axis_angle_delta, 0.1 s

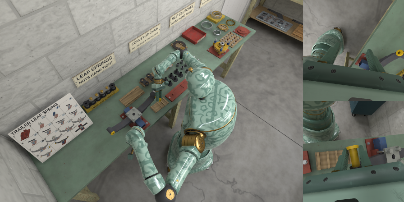R 365 -98 145, -22 62 -75, 42 76 50, 28. L 384 327 246, 1 0 -100, 96 -27 1, 70. Base. Camera 225 606 1268, 14 -51 -85, -96 -27 0

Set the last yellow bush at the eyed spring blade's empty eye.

right position: 0.8 -0.3 0.1; gripper: 0.0
left position: 0.1 0.0 0.0
